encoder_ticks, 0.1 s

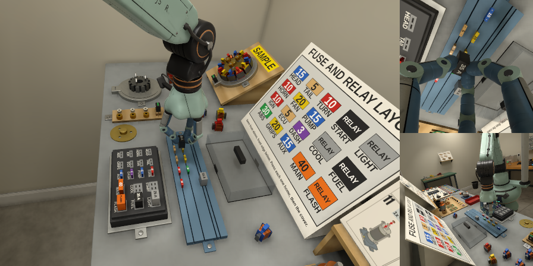R joints -30 31 91 -6 50 39, 459 273 84, 2 0 -100, 100 -10 2, 7, tips 0 -20 146, 5 5 143, -4 5 143. Torso joints 270. Base. Camera 311 -172 520, 29 69 -66, 95 -31 9
1703,2403,3084,1981,2615,2496,7,0,-20,146,5,5,143,-4,5,143,270,0,0,2048

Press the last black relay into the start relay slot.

1719,2330,3198,1980,2577,2484,42,0,18,119,-30,-16,104,31,-18,102,270,0,0,2048
